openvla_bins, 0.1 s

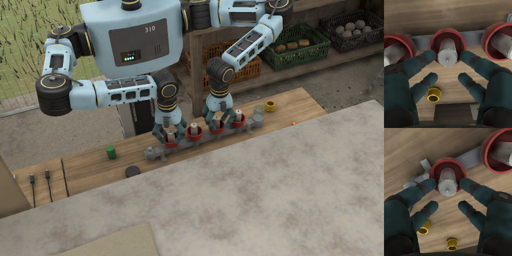R -73 28 1234, 3 71 70, 100 2 -7, 30, tips 18 -23 131, 19 23 131, -19 23 131, -19 -23 131. L 92 -19 1272, 3 71 71, 96 -21 18, 31, tips 18 23 131, 19 -24 131, -19 -23 131, -19 23 131. Base. Camera 1783, -3 -71 -70

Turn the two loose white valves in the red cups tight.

128 128 128 128 127 128 69 128 128 128 128 128 128 128 128 128 128 128 128 128 128 128 128 128 128 70 128 128 128 128 128 128 128 128 128 128 128 128 128 128 128
